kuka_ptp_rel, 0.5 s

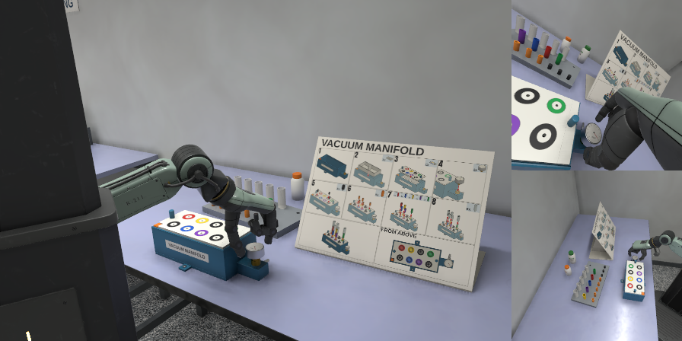R joints 92 -12 118 8 -66 -12, 114 -425 83, 1 -7 -100, 17 -98 7, 37, tips 17 19 148, 20 95 150, 8 54 84, -13 48 76. Torso joints 738. Base. Camera -722 -107 545, 88 -35 -31, -39 -92 -6

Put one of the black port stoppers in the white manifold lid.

PTP_REL {A1 -0.03, A2 0.45, A3 2.24, A4 -0.19, A5 -2.66, A6 0.44}
GRIP(36.0)
SET_index({index_x -0.8, index_y -1.1, index_z 0.2})
SET_middle({middle_x 0.0, middle_y -1.0, middle_z 3.6})
SET_ring({ring_x 0.0, ring_y 0.3, ring_z 1.9})
